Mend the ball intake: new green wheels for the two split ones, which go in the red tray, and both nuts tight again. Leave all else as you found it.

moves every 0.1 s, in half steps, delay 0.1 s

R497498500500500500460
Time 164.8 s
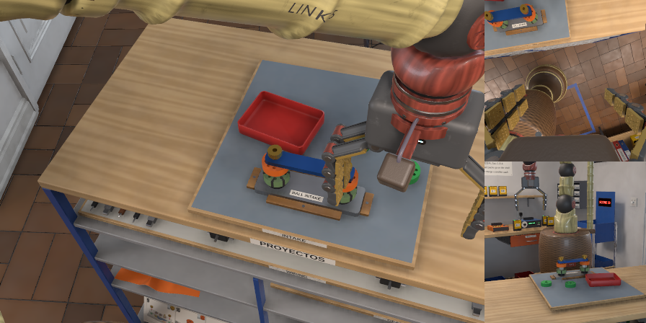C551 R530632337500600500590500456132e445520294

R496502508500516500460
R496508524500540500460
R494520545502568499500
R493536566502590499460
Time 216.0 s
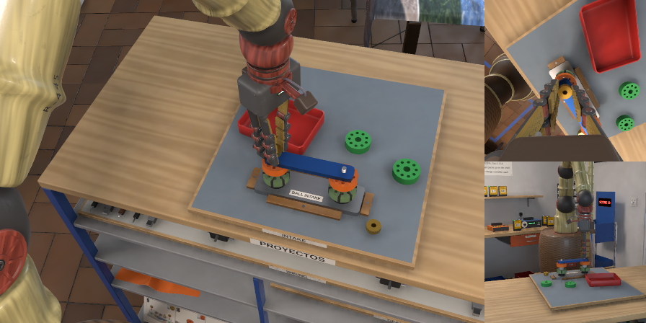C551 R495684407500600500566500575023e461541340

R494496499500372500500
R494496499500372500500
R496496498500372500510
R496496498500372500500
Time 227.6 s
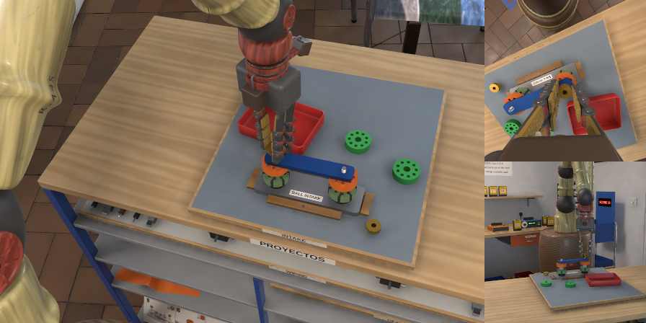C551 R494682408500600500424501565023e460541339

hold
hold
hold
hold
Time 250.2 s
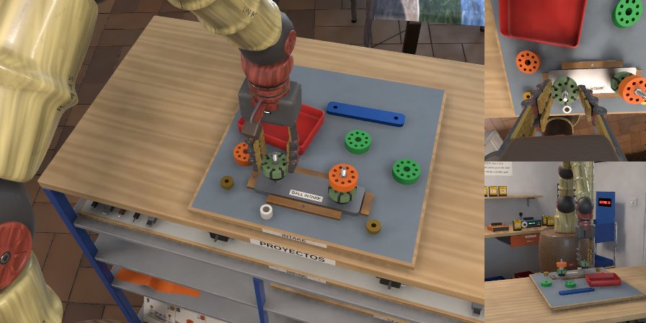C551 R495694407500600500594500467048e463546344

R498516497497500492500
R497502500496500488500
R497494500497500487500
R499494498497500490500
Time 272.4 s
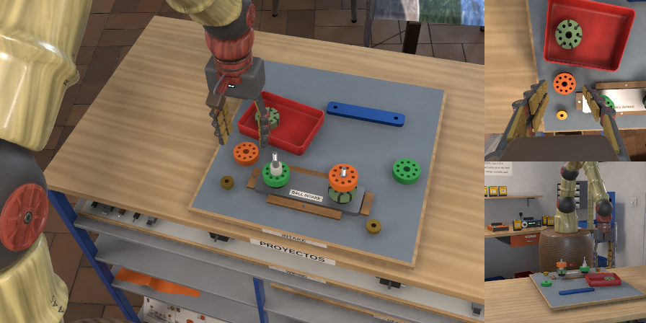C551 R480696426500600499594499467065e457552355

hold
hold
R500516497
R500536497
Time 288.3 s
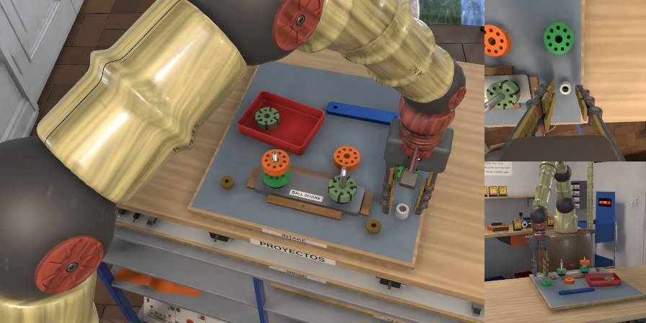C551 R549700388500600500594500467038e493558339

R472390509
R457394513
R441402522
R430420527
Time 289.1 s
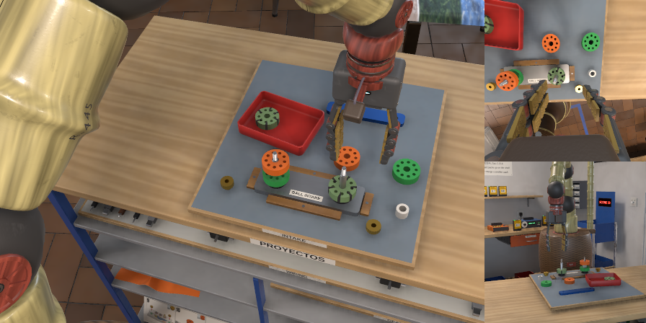C551 R528674395500600500594499467065e474541332

R476598506
R488588501
R496566498
R498546497
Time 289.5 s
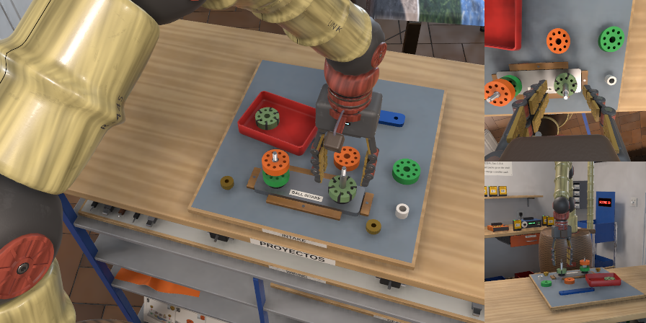C551 R524693397500600499594500467065e477548339

R500528497
R499516498502500499475
R500508500
R499504498
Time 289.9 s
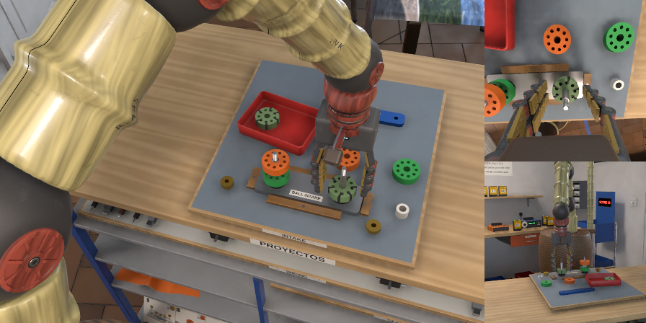C551 R524699397500600500594500467065e479552342

hold
hold
hold
hold
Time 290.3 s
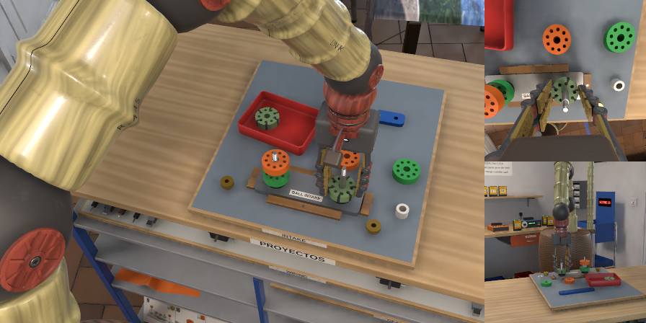C551 R524700397500600500594500467048e479552342

hold
hold
R499484498500500500490
R499470498
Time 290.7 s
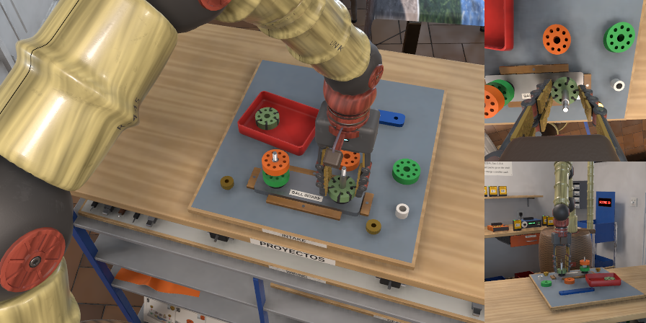C551 R524700397500600500594500467048e479552342

R499456498
R499452498
R499458498
R499470498
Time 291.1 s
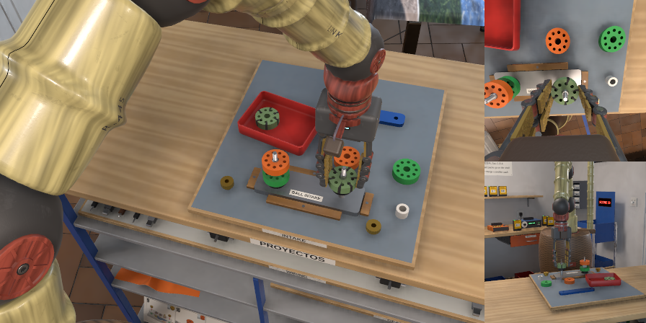C551 R524692397500600500594500467048e477549340

R499484498
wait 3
R499496498
hold
R502496499
hold
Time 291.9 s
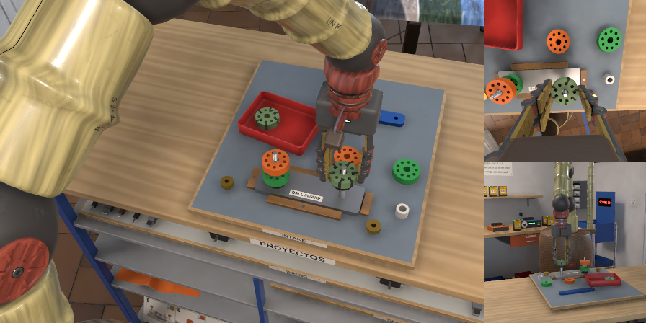C551 R524689397500600500594500467048e476547338

hold
hold
R499516498
R499536498
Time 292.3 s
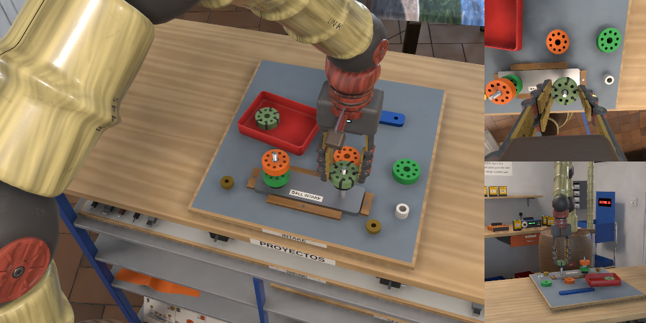C551 R524689397500600500594500467048e476547338

R499546498
R499536498
R498518497498500494500
R496502498496500488500
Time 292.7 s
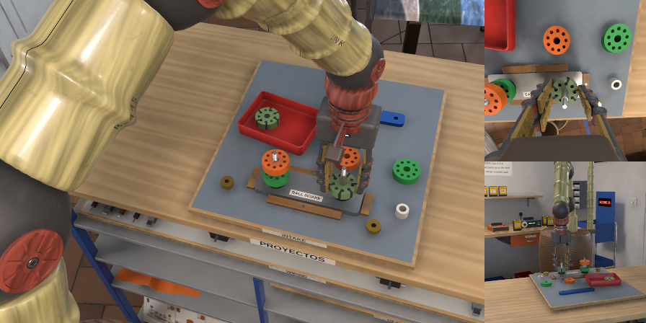C551 R524698397500600500594500466047e479551342

R496496501496500485500
R497496500497500490500
R499496498498500494500
hold
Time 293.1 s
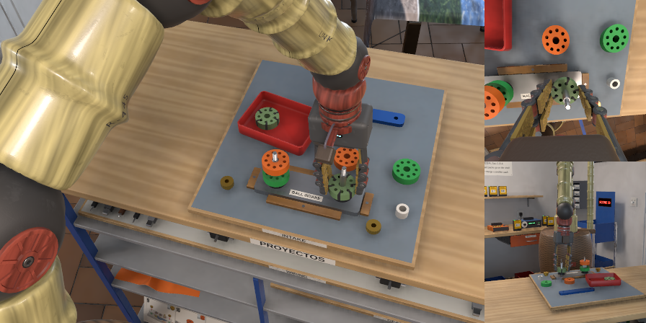C551 R524698397507600498594493467048e477551343

hold
R499496498499500496500
R499496498
R499496498499500496500
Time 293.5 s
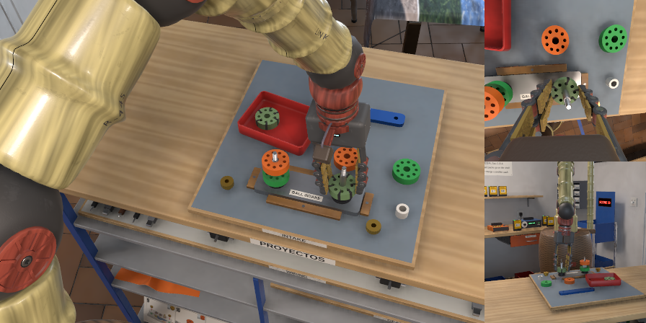C551 R524698397509600497594491467047e476551343

R499496498498500494500
hold
hold
R499496498500500500500
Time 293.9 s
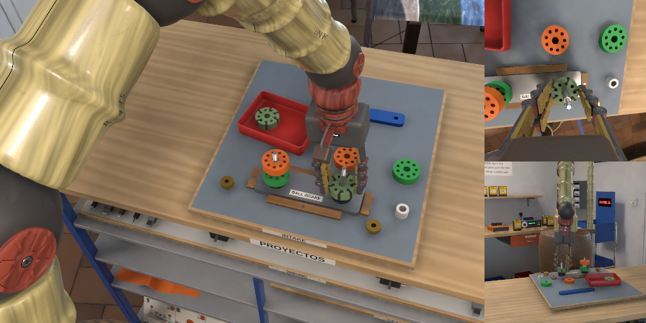C551 R524698397509600497594490467047e476551343

R500496497502500506500
R500496497504500512500
R502498496505500514500
R500486497504500512500
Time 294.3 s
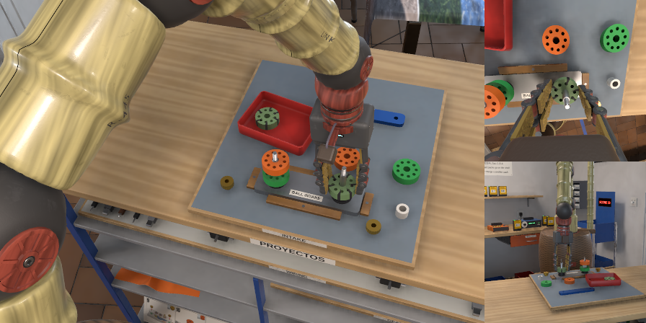C551 R524698397504600499594496466048e477551343

R500464497
R500450500
R499452498
R499468498
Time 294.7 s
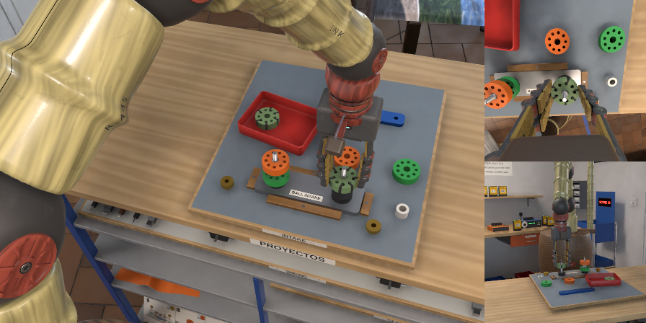C551 R524692397500600500594500466048e477549340

R499484498
hold
hold
R499494498
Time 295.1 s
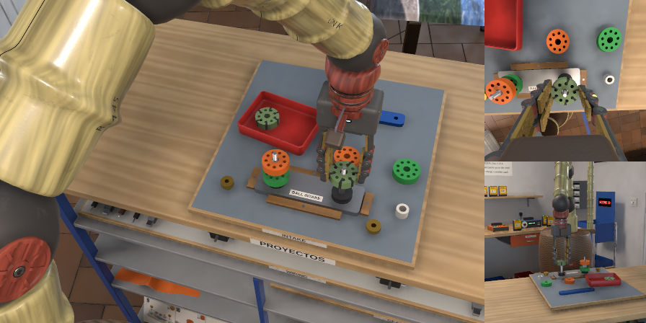C551 R524689397500600500594500466048e476547339

R499484498
R499470498
R499454498
R497444500500496500500
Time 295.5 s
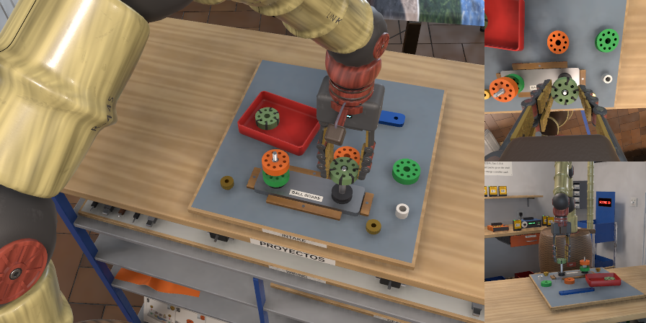C551 R524686397500600500594500466048e475546338

R491448517500484500500
R481464540500468500500
R469490572500448500500
R460514592500432500500
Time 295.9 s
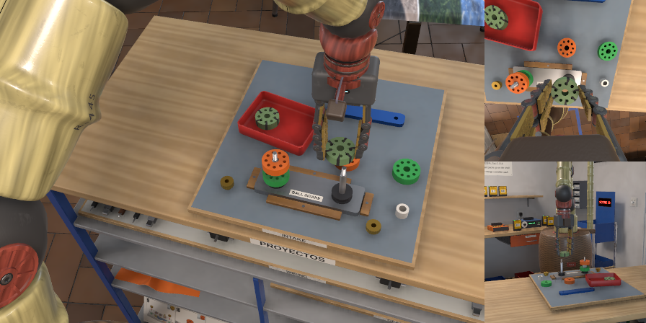C551 R522677402500600500598500481048e472542336

R456532600500424500500
R454538598500422500500
R456542594503420500500
R459544587503420500500
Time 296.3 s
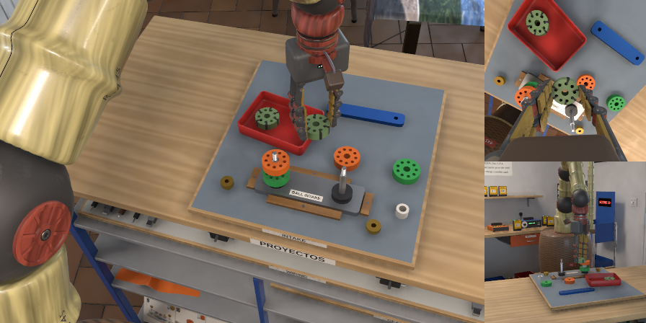C551 R513684423500600498594501534048e471550349

R466542574503422500500
R474538561503426500500
R482530542503438500500
R490522526503454500500
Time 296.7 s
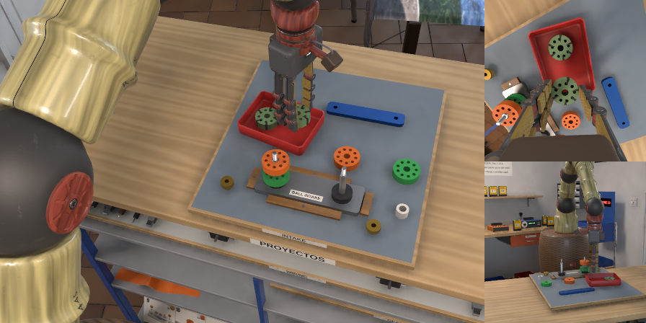C551 R506693438500600499563501578047e470559361

R497510510503474500500
R500500500
hold
hold
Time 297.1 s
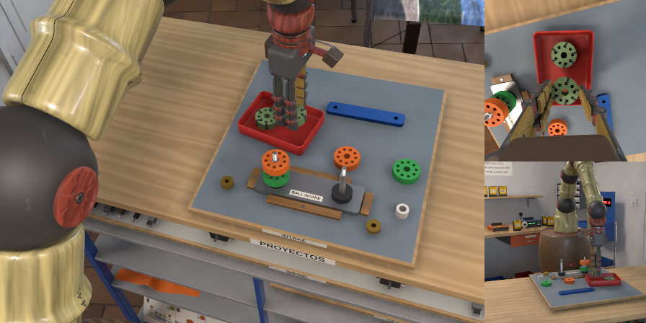C551 R505696440500600500550500587047e470562364

hold
hold
R503498498
hold
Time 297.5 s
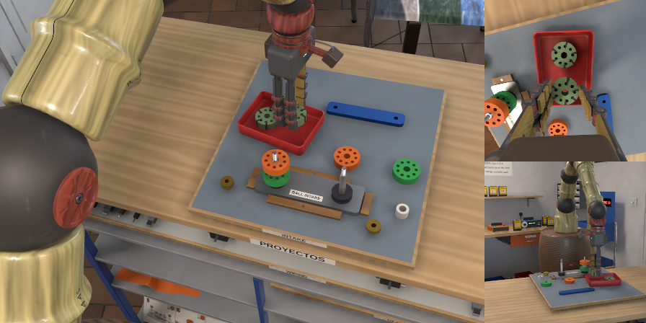C551 R505696440500600500550500587047e470562364

hold
hold
R501516494500502500500
R500536493
R500546493500502500500
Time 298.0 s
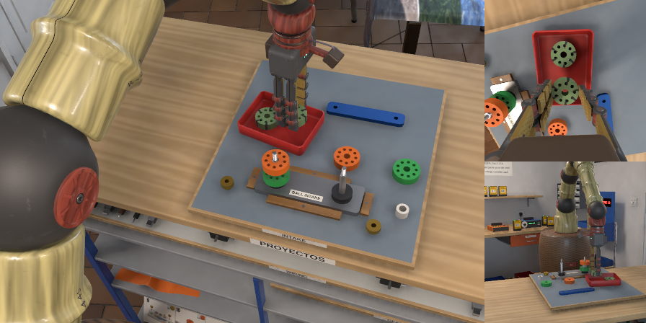C551 R505697440500600500550500586047e470563364

R502536496502502499510
R502520496
R499506496
hold
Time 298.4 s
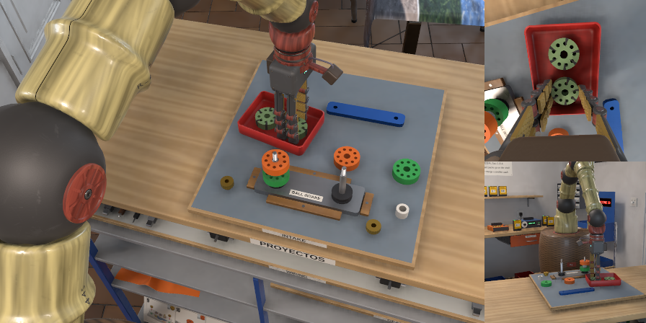C551 R505705439500600500552500586048e471567367

R500498497
hold
hold
hold
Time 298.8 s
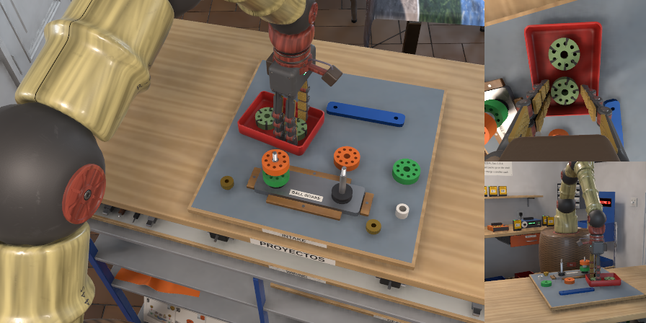C551 R505705439500600500551500586058e472567367

hold
hold
R500486497
R500476497
R500460497
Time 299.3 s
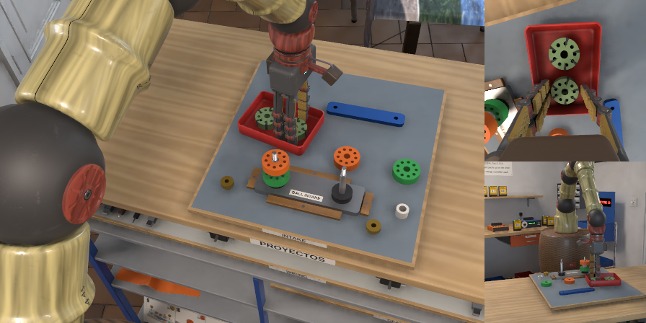C551 R505704439500600500551500586058e471567367

R504450495500502500508
R520442487500512500500
R541444471500526500500
R567460456501544502500
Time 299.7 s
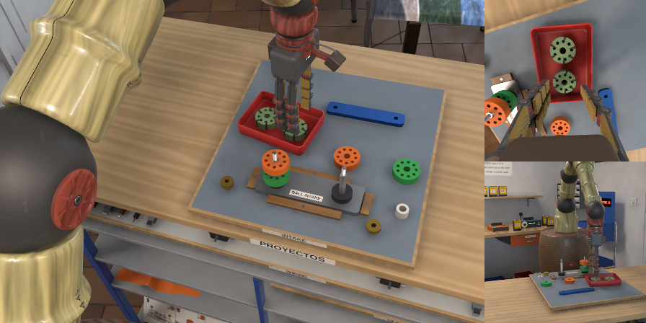C551 R507695438501600500556500583059e471562363

R584478445501556502500
R594496438498562501500
R595504440498564501500
R593510441500566500500
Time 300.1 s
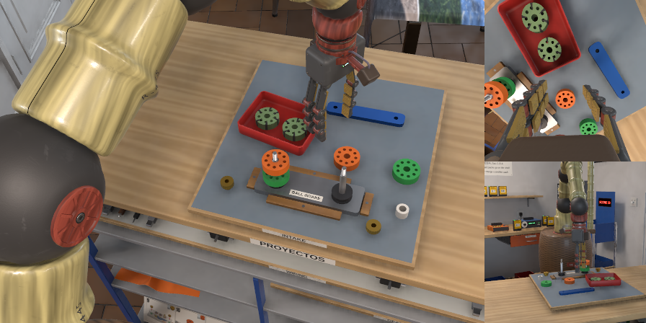C551 R525691428500600500584500555066e478559357

R592516439499564498500
R589520442499564498500
R584520445499564498500
R572520452500564497500
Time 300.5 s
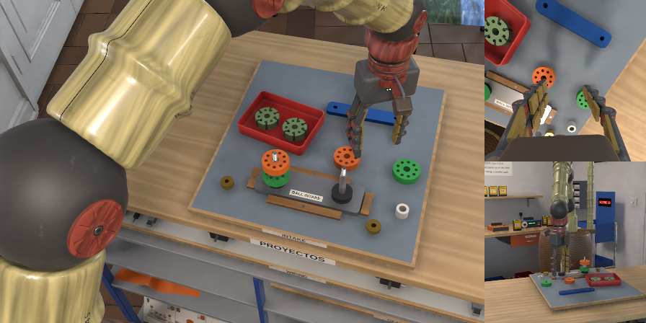C551 R544695416499600500599501512066e488562352

R558520460500562497500
R539518472502552499500
R522514483500538500500
R508506491499520498500
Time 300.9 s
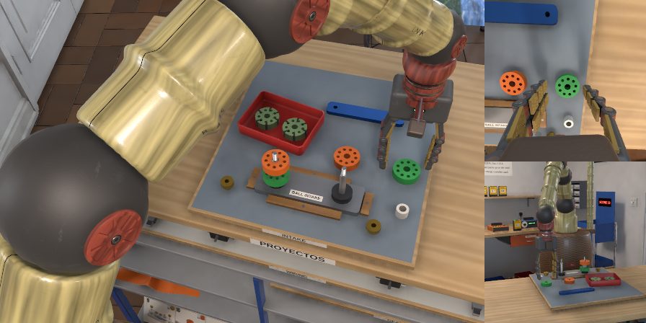C551 R555700410499600501596501472066e496566350

R500500497499506498500
hold
hold
hold
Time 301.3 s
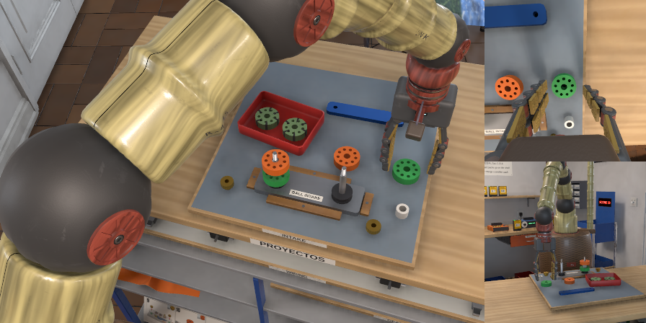C551 R556701409500600500594500466066e497567350

hold
R496496501
R493496500
hold
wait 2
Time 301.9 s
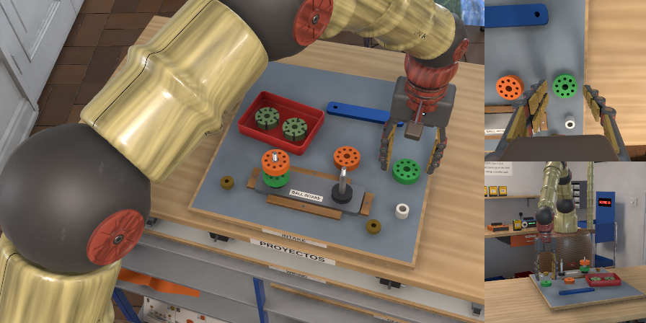C551 R555701409500600500594500467066e496567350

R498508501
R498520501
R497526502
R498520501500500500476
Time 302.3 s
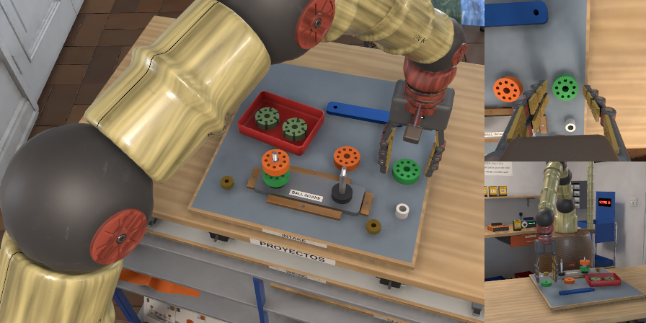C551 R555704409500600500594500467066e497568351

R497510500
R498504497
hold
hold
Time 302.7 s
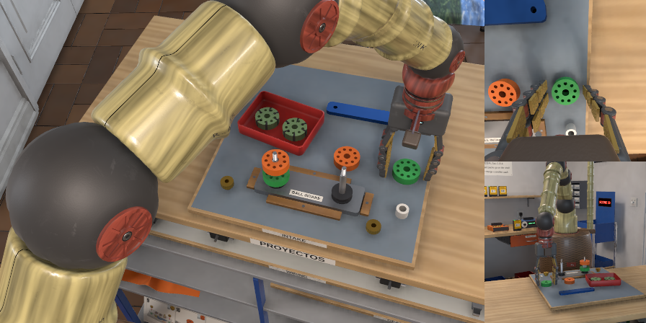C551 R555707410500600500594500467064e498571351

hold
hold
hold
hold
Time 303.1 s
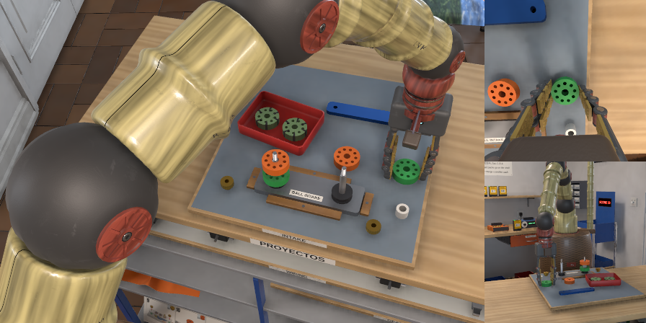C551 R555707410500600500594500467048e498571351

R497484500502500499492
R496468498
R489436496
R477410490
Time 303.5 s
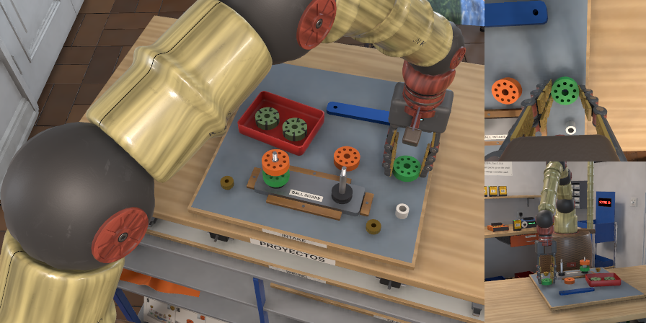C551 R555703410500600501594500467048e497569351

R454398483
R432406474498500501500
R410424466
R401444463
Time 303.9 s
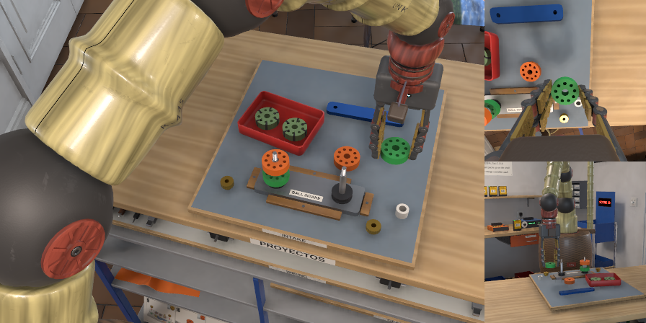C551 R545684405501600501594500467048e488555344

R404466463
R416484466
R439498476
R461508485
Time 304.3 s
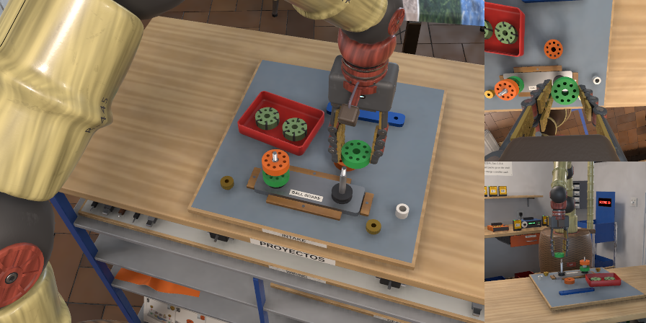C551 R527679398501600501594499467048e475544336

R482506493
hold
hold
hold
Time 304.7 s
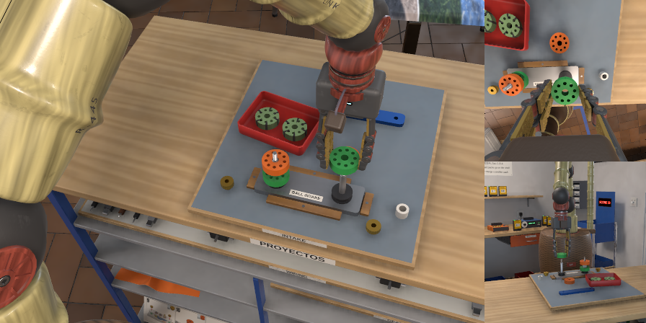C551 R524680397500600500594500467048e473543335

hold
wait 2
R500498497
hold
hold
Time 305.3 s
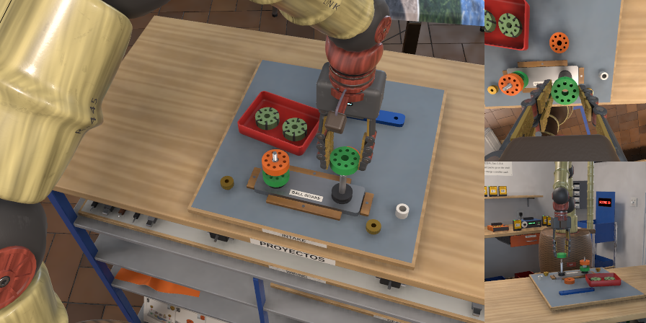C551 R524680397500600500594500467048e473543335

R498496497
R498498497
R499514498
R499530498
R499538498
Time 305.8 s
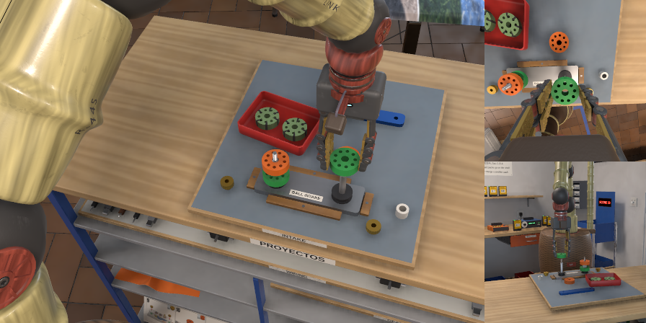C551 R524681397500600500594500467048e473543335

R499532498
R499516498
hold
R499496498
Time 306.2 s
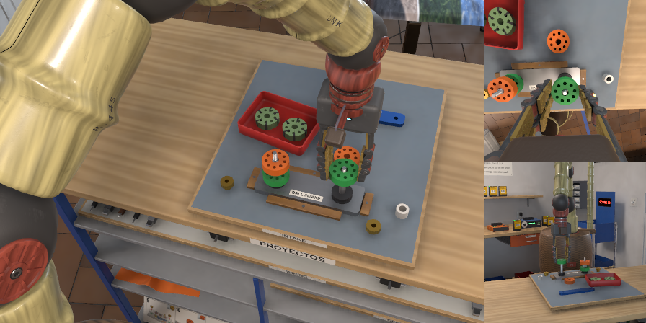C551 R524688397500600500594500467048e476546338

hold
hold
hold
R499510498
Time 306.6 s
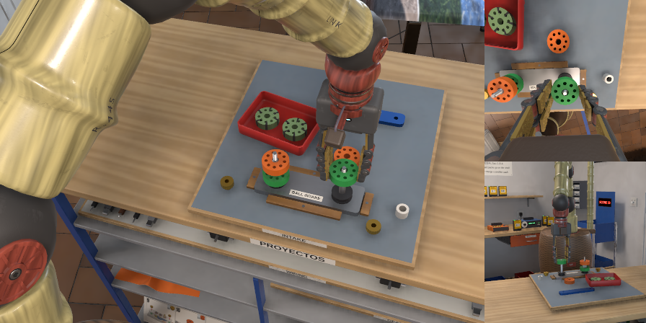C551 R524688397500600500594500467048e476546338

R499526498
R498542497
R499544498
R499538498
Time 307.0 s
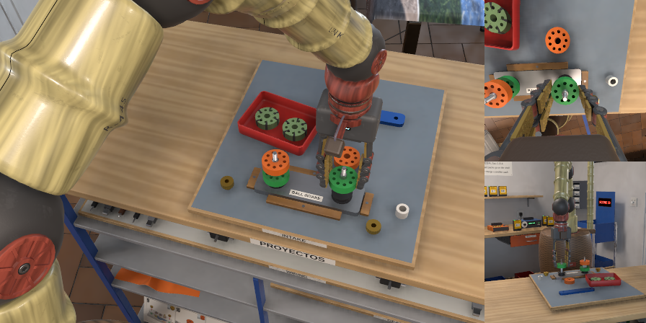C551 R524694397500600500594500467048e477549340

R499526498500500500517
R499512498
R499504498
hold
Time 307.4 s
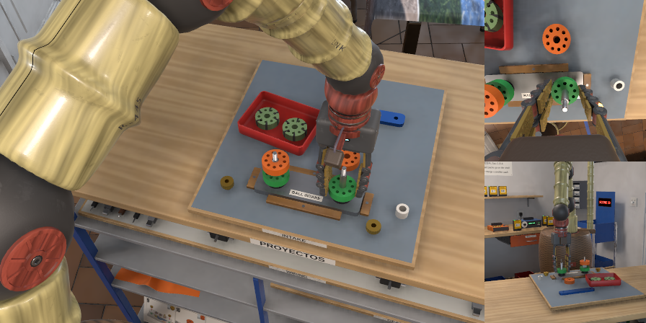C551 R524700397500600500594500467048e480552342

hold
hold
hold
hold
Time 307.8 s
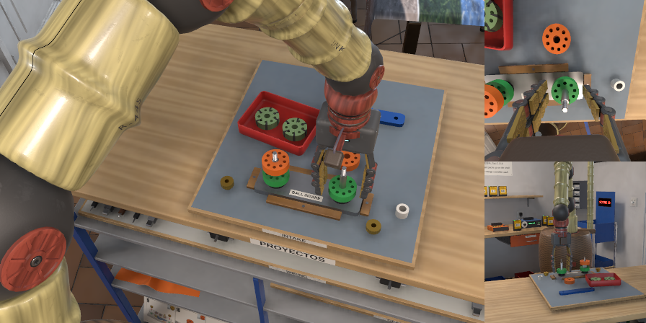C551 R524700397500600500594500467065e480553343

hold
R499476498
R500450497500500500473
R503414498
R506390495
R518376491
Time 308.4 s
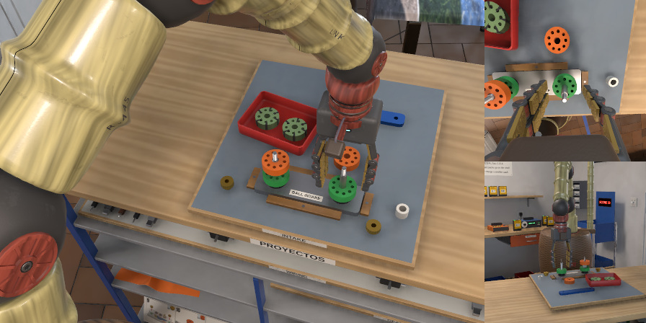C551 R524692397500600500594500467065e477548339

R533382484500500500500
R557410476
R575446470
R583508467
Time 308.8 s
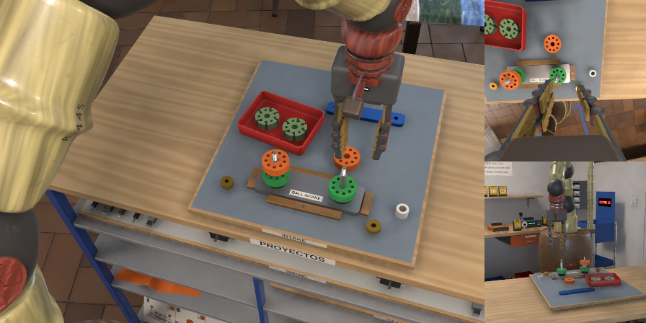C551 R531669394500600501594500467039e473539330

R577562469
R559602475
R539612482
R519606488
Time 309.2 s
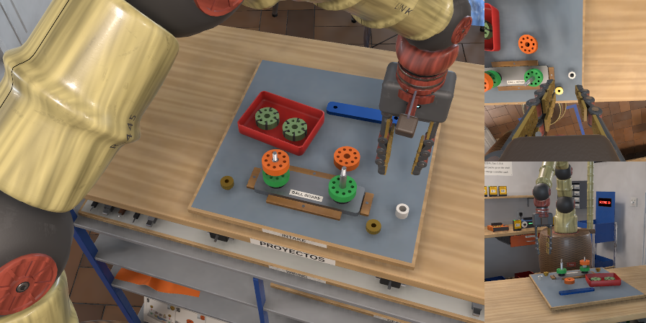C551 R546678389499600500594501467038e484546332

R507588492
R499566496
R499546498
R499522498
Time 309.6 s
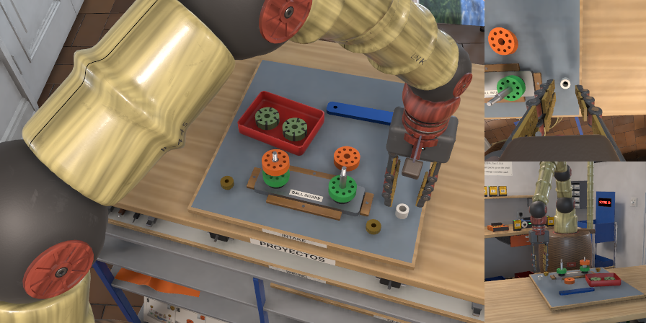C551 R549697387499600500594501467038e492556337

hold
hold
hold
hold
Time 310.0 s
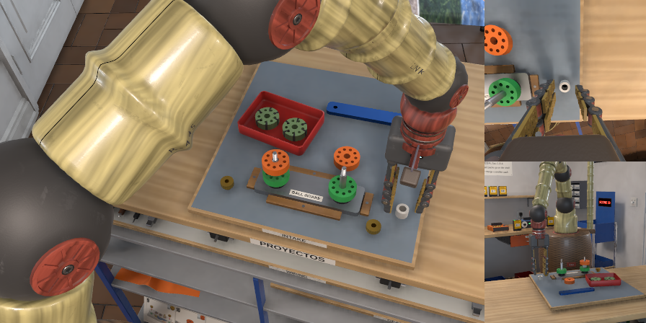C551 R550700387500600500594500467038e493557338

hold
R497496502
hold
hold
hold
